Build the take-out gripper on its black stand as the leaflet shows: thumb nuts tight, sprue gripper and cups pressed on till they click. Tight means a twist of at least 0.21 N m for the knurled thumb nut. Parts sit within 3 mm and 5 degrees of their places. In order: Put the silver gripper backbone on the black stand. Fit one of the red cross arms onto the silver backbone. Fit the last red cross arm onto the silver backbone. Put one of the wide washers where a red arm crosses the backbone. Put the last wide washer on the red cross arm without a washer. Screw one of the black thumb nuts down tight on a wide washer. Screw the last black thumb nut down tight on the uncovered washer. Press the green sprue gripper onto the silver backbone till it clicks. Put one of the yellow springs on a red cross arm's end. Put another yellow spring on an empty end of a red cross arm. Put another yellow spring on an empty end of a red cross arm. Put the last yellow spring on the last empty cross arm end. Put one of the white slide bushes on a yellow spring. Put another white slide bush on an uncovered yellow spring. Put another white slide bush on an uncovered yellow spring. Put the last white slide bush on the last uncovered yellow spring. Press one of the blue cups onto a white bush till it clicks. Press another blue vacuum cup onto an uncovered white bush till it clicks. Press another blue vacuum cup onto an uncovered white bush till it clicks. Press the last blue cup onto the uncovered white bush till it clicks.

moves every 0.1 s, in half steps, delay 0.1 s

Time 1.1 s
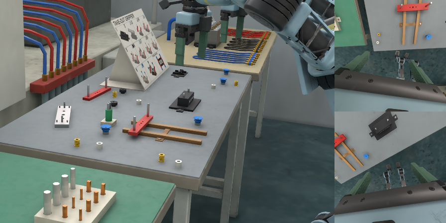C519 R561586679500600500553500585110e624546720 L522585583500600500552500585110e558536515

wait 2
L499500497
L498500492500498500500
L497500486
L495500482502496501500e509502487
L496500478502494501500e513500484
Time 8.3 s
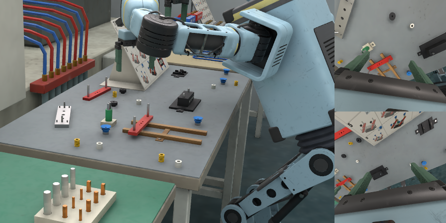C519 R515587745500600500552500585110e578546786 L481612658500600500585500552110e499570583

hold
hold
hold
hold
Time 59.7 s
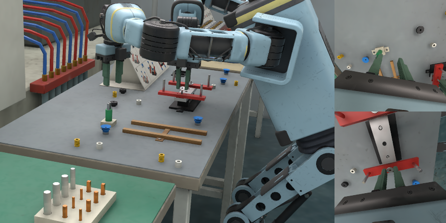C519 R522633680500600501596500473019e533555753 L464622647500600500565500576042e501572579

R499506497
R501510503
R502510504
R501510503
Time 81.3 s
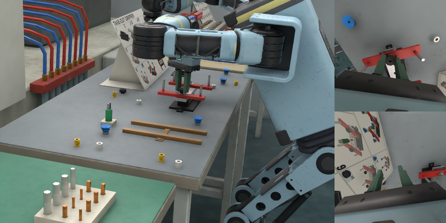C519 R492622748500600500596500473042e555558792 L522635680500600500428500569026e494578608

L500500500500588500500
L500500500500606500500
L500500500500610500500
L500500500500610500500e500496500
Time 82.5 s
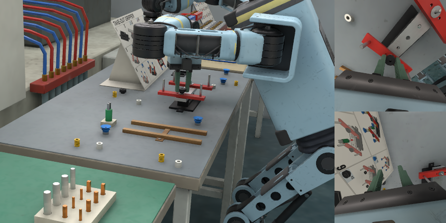C519 R492622748500600500596500473042e555558792 L522635680500600500599500512025e494578608

L500500500500610500500
L500500500500610500500
L500500500500610500500
L500500500500610500500e500496500
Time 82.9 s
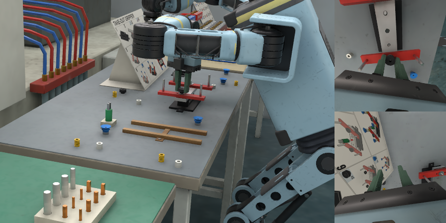C519 R492622748500600500596500473042e555558792 L522635680500600500576501435025e493578608

L500500500498608499500
L500500500498608499500
L500500500500610500500
L500500500500612500500e499496497
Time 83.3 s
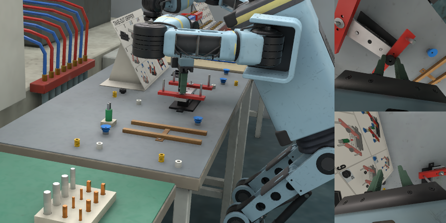C519 R492622748500600500596500473042e555558792 L522635680500600500506500400025e493578608

L500500500500610500500
L500500500500608500500
L500500500498610499500
L500500500500610500500e500496500
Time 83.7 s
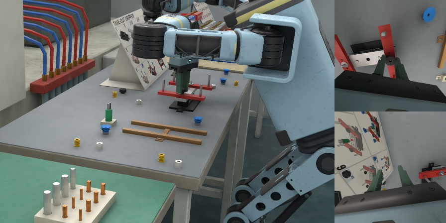C519 R492622748500600500596500473042e555558792 L522635680500600500431500428025e493578608

L500500500500610500500
L500500500500610500500
L500500500500602500500
L500500500500564500500
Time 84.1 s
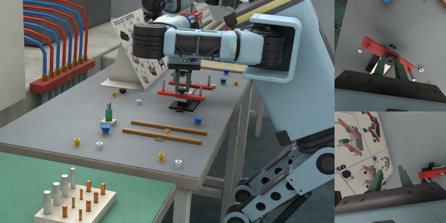C519 R492622748500600500596500473042e555558792 L522635680500600500400500501025e493578608

hold
L500500500500504500500
hold
hold
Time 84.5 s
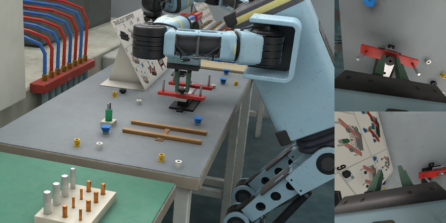C519 R492622748500600500596500473042e555558792 L522635680500600500402500520025e493578608

L500500500500498500511
L500500500500488500500e500492500
L500500500500452500500
L500500500500412500500
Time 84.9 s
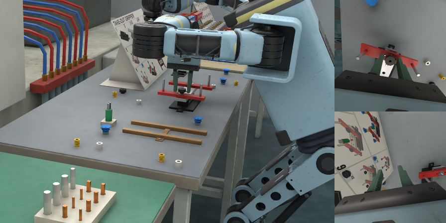C519 R492622748500600500596500473042e555558792 L522635680500600500401500512036e493578608

L500500500500394500500
L500500500500390500500e500496500
L500500500500390500500
L500500500500390500500
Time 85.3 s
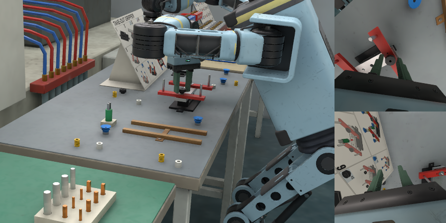C519 R492622748500600500596500473042e555558792 L522635680500600500421500439036e494578608

L500500500500390500500
L500500500500392500500e501496503
L500500500500392500500
L500500500498390499500
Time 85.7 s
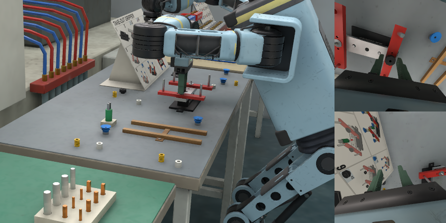C519 R492622748500600500596500473042e555558792 L522635680500600501491501400036e493578608

L500500500498390499500
L500500500500390500500e500496500
L500500500499392502500
L500500500500392500500
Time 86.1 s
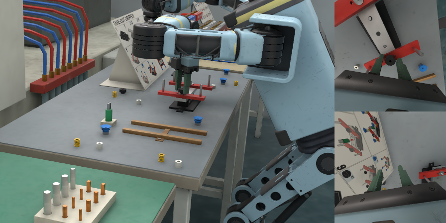C519 R492622748500600500596500473042e555558792 L522635680500600500566500425036e493578608

L502500501500390500500e501500503
L500500500500390500500
L500500500500390500500
L500500500500392500500e501498503
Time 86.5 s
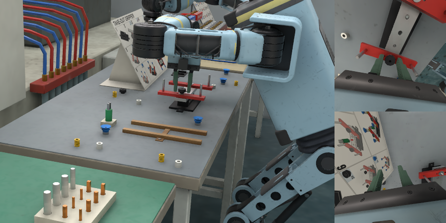C519 R492622748500600500596500473042e555558792 L522635680500600500600500498036e494578608

L500500500500392500500
L500500500500390500500
L500500500500390500500e501500503
L500500500500390500500
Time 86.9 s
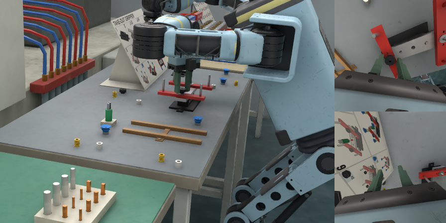C519 R492622748500600500596500473042e555558792 L522635680500600500570500571036e494578608

L500500500500390500500
L500500500500390500500e500498500
L500500500500390500500
L500500500500392500500
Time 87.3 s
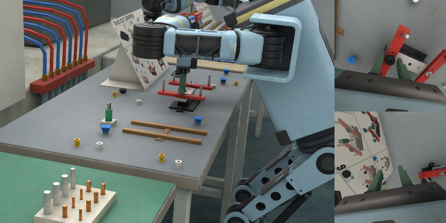C519 R492622748500600500596500473042e555558792 L522635680500600500496500600036e493578608

L500500500500392500500e499500497
L500500500500398500478
L500500500500436500500
L500500500500486500500
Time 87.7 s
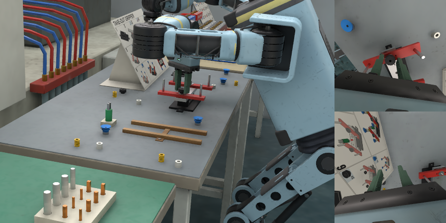C519 R492622748500600500596500473042e555558792 L522635680500600500427500569027e493578608

L500500500500544500500
L500500500500588500500e501496503
L500500500500608500500
L500500500500610500500
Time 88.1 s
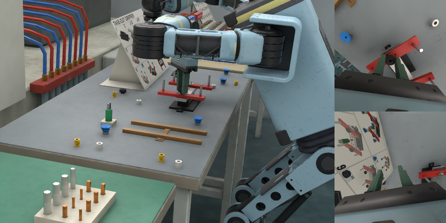C519 R492622748500600500596500473042e555558792 L522635680500600500462501592027e493578608

L500500500500610500500e501498503
L500500500500610500500
L500500500501610498500
L499500502501610498500e499498497
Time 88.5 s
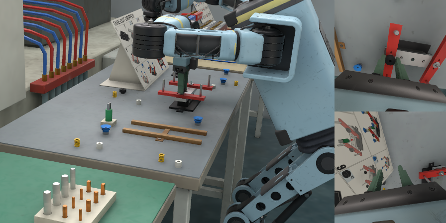C519 R492622748500600500596500473042e555558792 L522635679500600499542501591027e494578608

L499500502500608500500
L499500502502608501500
L499500502501608498500
L499500502501610498500e502496501
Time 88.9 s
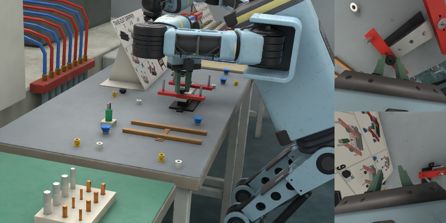C519 R492622748500600500596500473042e555558792 L522635679500600500595501532027e494578608

L502500501500610500500
L502500501500610500500
L502500501501610498500
L500500500501610498500
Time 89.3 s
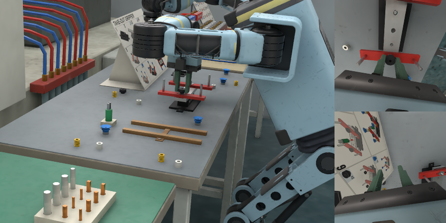C519 R492622748500600500596500473042e555558792 L522635679499600500588500453027e494578608

L500500500500610500500e500496500
L500500500500608500500
L500500500498608499500
L500500500498610499500
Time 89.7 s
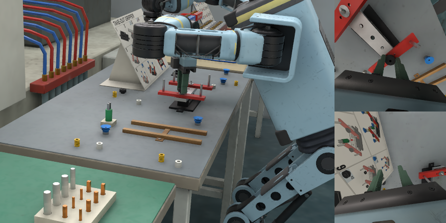C519 R492622748500600500596500473042e555558792 L522635680500600500526501403027e494578608

L500500500500610500500e500496500
L500500500500610500500
L500500500498610499500
L500500500500610500500
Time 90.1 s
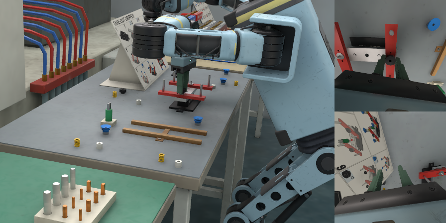C519 R492622748500600500596500473042e555558792 L522635680500600500438500421027e494578608

L501500498500610500500e500494500
L500500500500608500500
L500500500500610500500
L500500500500602500500
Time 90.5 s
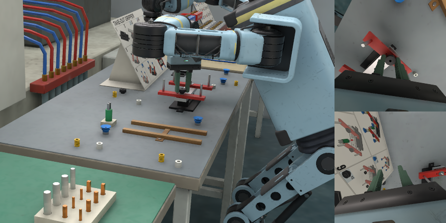C519 R492622748500600500596500473042e555558792 L522635680500600500400500491027e493578608

L500500500500564500500
L500500500500522500500
L500500500500504500500
hold
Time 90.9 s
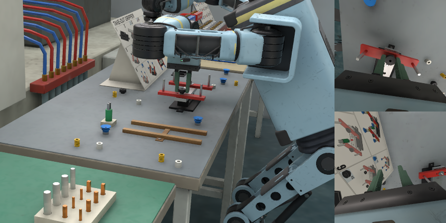C519 R492622748500600500596500473042e555558792 L522635680500600500402500519027e493578608

L500500500500500500510
L500500500500498500500
L500500500500488500500
L500500500500452500500e499494497
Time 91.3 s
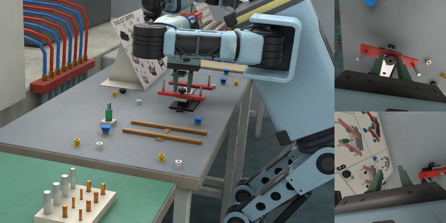C519 R492622748500600500596500473042e555558792 L522635680500600500402500518037e493578608

L500500500500414500500
L500500500500394500500
L500500500500390500500e500498500
L498500499500392500500
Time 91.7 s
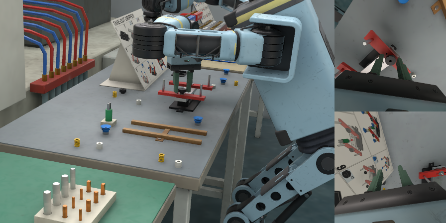C519 R492622748500600500596500473042e555558792 L522635680500600500410501456037e493578608

L500500500499392502500
L500500500500392500500
L500500500500390500500e500496500
L500500500500390500500
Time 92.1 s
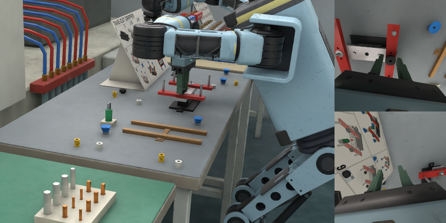C519 R492622748500600500596500473042e555558792 L522635680500600500481500402037e493578608

L500500500500392500500
L500500500500392500500
L500500500500390500500e501496503
L500500500500390500500
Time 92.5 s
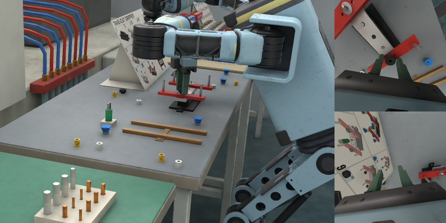C519 R492622748500600500596500473042e555558792 L522635680500600501550501413037e493578608

L500500500498392499500
L500500500498390499500
L500500500500390500500e500496500
L500500500500390500500
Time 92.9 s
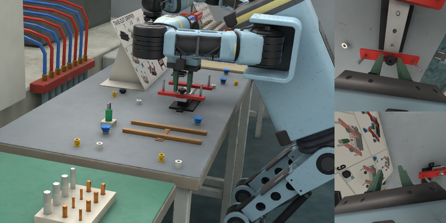C519 R492622748500600500596500473042e555558792 L522635680500600500599500487037e493578608

L500500500500392500500
L500500500500392500500
L500500500500390500500e500498500
L500500500500390500500
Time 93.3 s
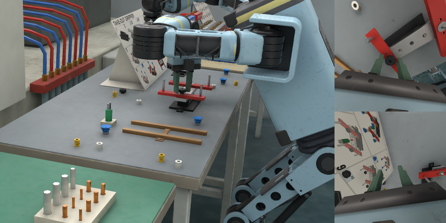C519 R492622748500600500596500473042e555558792 L522635680500600500584500555037e493579608

L500500500500390500500
L500500500500390500500e499498497
L500500500500390500500
L500500500500392500500
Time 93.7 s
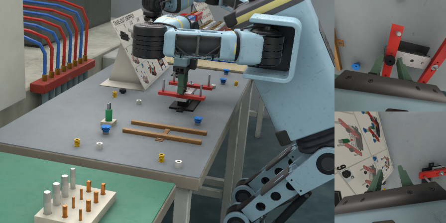C519 R492622748500600500596500473042e555558792 L522635680500600500517500599037e493578608

L500500500500390500500
L500500500500390500500e499498497
L500500500500398500477
L500500500500438500500
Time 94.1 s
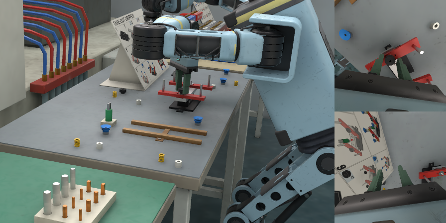C519 R492622748500600500596500473042e555558792 L522635680500600500440500580037e493578608

L500500500500488500500
L500500500500546500500
L500500500500590500500e500496500
L500500500500608500500
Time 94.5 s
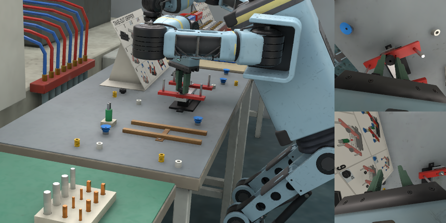C519 R492622748500600500596500473042e555558792 L522635680500600500445500584027e493579608

L500500500500610500500
L500500500500610500500
L500500500500610500500e501496503
L500500500500610500500
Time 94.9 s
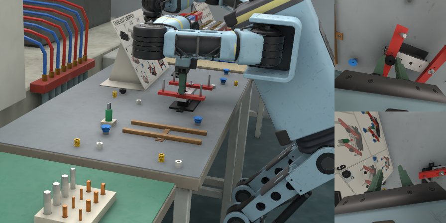C519 R492622748500600500596500473042e555558792 L522635680500600500524500597027e493579608

L500500500500610500500
L500500500500612500500e500498500
L500500500500612500500
L500500500500612500500
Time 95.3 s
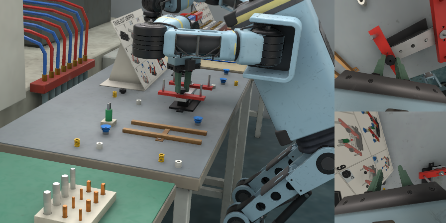C519 R492622748500600500596500473042e555558792 L522635680500600500588500548027e494578608

L500500500500610500500e500498500
L500500500500610500500
L500500500500606500500
L500500500500586500500
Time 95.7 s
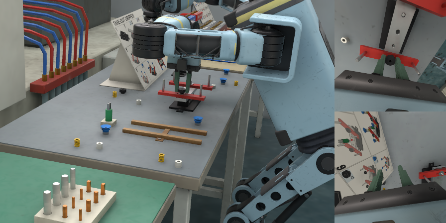C519 R492622748500600500596500473042e555558792 L522635680500600500595500469027e493578608

L500500500500564500500e500496500
L500500500500554500500
L500500500500552500500
L500500500500550500500
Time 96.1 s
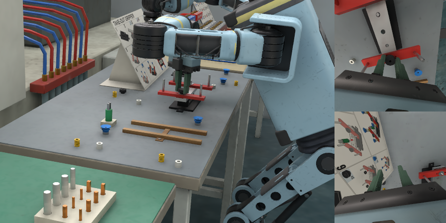C519 R492622748500600500596500473042e555558792 L522635680500600500569501428027e493578608

L500500500500548500500
L500500500500538500500
L500500500500526500500
L500500500500500500500
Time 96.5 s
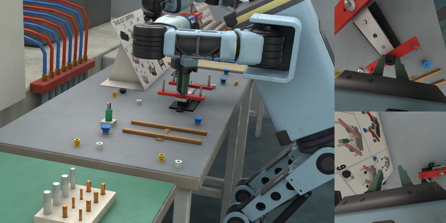C519 R492622748500600500596500473042e555558792 L522635680500600500545501411027e493578608

hold
hold
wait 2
R498502496 L499500502500498500512
R494506477
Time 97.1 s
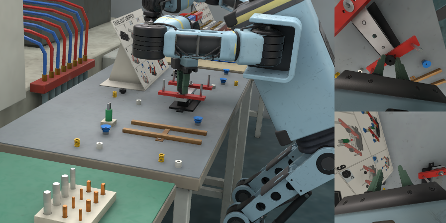C519 R493622748500600500596500473042e555558792 L522635680500600500546500411027e493578608

R490514450
R485522425
R481526406 L499496497
R478530399 L496476495
